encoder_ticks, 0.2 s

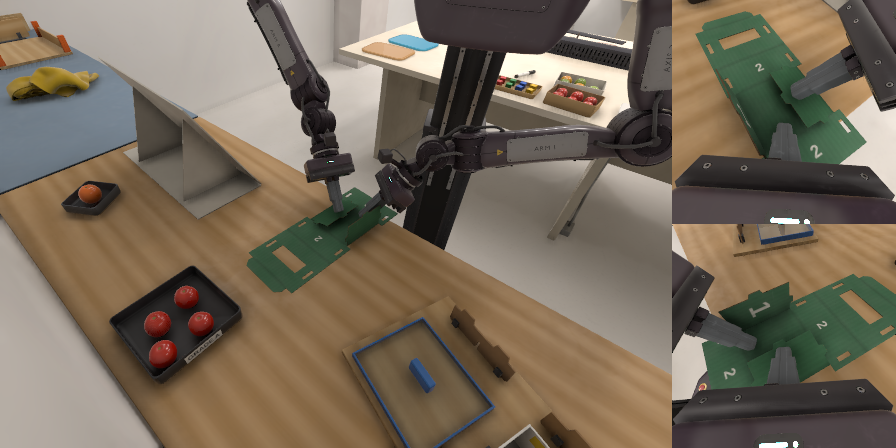R joints -24 74 -59 114 24 -3 -144, 246 -228 828, 56 44 -70, 62 -78 0, 0. L joints 17 19 -94 96 9 -41 -152, 235 -162 817, 30 -57 -76, -89 -46 0, 0. Torso joints 855. Base. Camera 848 -42 1373, -69 -22 -69, -32 95 2
1772,2893,1381,3341,2325,2011,407,0,2242,2262,977,3136,2156,1576,318,0,855,0,0,2048

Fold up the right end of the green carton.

1772,2893,1382,3341,2325,2010,408,0,2242,2260,978,3130,2153,1577,319,0,854,0,0,2048
